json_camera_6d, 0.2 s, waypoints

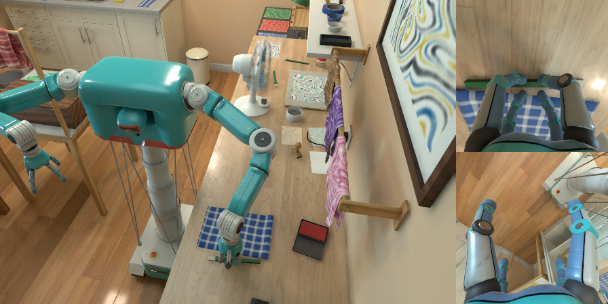R -689 93 1233, 1 73 68, 98 14 -16, 126, tips 0 -73 123, 72 0 123, 0 72 123, -72 0 123. L 9 381 1174, 1 73 68, -77 44 -47, 28, tips 0 21 123, 20 0 123, 0 -20 123, -21 0 123. Base. Camera 2011, -1 -73 -69
{"right": {"position": [-0.689, 0.093, 1.233], "rotation": [0.216, -0.669, 0.711, 0.976, 0.142, -0.163], "gripper": 0.126, "thumb": [0.000, -0.073, 0.123], "index": [0.072, 0.000, 0.123], "middle": [0.000, 0.072, 0.123], "ring": [-0.072, 0.000, 0.123]}, "left": {"position": [0.009, 0.381, 1.174], "rotation": [0.643, 0.517, -0.564, -0.766, 0.441, -0.468], "gripper": 0.028, "thumb": [0.000, 0.021, 0.123], "index": [0.020, 0.000, 0.123], "middle": [0.000, -0.020, 0.123], "ring": [-0.021, 0.000, 0.123]}, "base": [0.000, 0.000, 0.000]}

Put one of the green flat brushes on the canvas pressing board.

{"right": {"position": [-0.689, 0.093, 1.233], "rotation": [0.216, -0.669, 0.711, 0.976, 0.142, -0.163], "gripper": 0.126, "thumb": [0.000, -0.073, 0.123], "index": [0.072, 0.000, 0.123], "middle": [0.000, 0.072, 0.123], "ring": [-0.072, 0.000, 0.123]}, "left": {"position": [0.010, 0.386, 1.178], "rotation": [0.644, 0.517, -0.565, -0.765, 0.442, -0.468], "gripper": 0.028, "thumb": [0.000, 0.021, 0.123], "index": [0.020, 0.000, 0.123], "middle": [0.000, -0.021, 0.123], "ring": [-0.021, 0.000, 0.123]}, "base": [0.000, 0.000, 0.000]}
